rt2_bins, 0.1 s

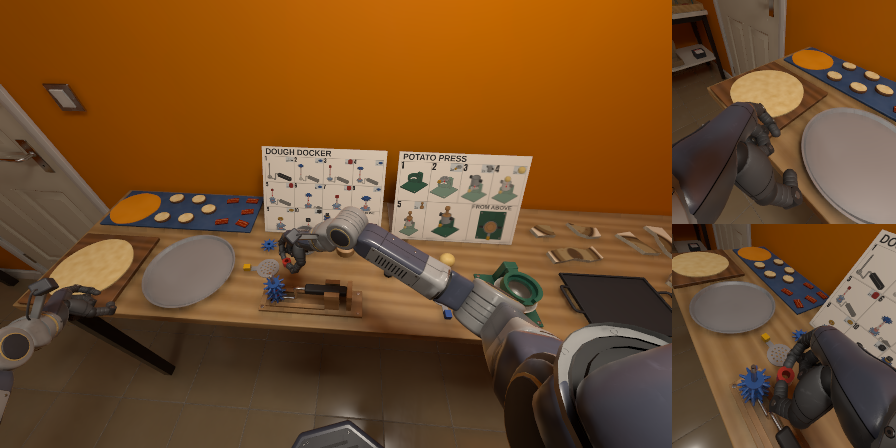R 513 30 150, -17 43 -89, 93 36 0, 8, tips 18 31 106, 18 62 108, 6 45 63, -10 42 56, -22 42 51. L 527 467 119, 45 -42 -79, -68 -74 0, 30, tips 16 -16 107, 16 -77 108, 6 -43 74, -10 -40 66, -21 -39 59. Base. Head -12 46. Camera 112 -15 694, 68 -15 -72, -21 -98 0

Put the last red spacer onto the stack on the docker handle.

0 127 133 127 128 127 127 255 128 128 128 128 128 128 128 128 128 128 128 128 128 128 128 128 128 128 128 128 128 175 128 128 128 128 128 128 128 128 128 128 128 128 128 128 128 128 128 128 128 128
